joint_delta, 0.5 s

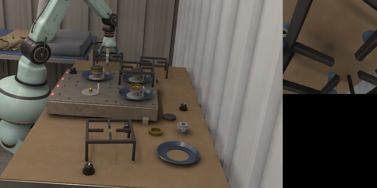R joints -45 15 108 -10 50 -39, 306 312 58, 0 0 -100, -1 100 0, 105, tips 0 -65 150, 47 34 146, -47 34 146. Torso joints 181. Base. Camera 498 -1700 659, 1 93 -37, 100 2 7

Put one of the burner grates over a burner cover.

R499485495505518498481t500534499i491477499m509477499 B500500500
